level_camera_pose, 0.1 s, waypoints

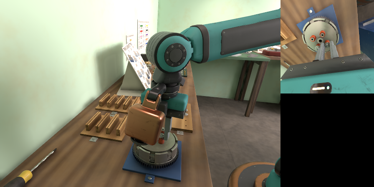R 63 282 378, 0 100 0, 91 0 -41, 17. Camera 371, 0 39 92, 100 -1 0
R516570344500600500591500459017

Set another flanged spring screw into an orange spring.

R516571344500600500569500428000
